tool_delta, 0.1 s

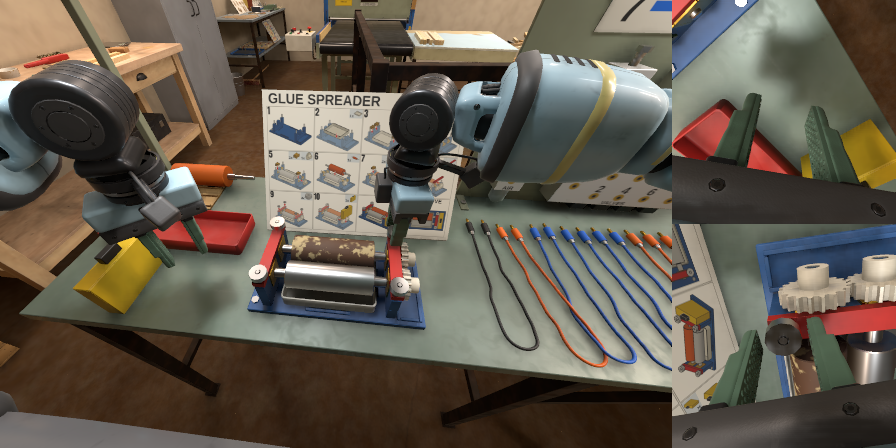R 107 322 299, 0 100 1, -1 1 -100, 37. L -233 295 229, -1 100 -1, -83 -1 -55, 37. Base. Head 6 46. Camera 428, 0 72 70, 100 0 0

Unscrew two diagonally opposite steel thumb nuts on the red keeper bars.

R500500500500500500500 L522476499501500550500
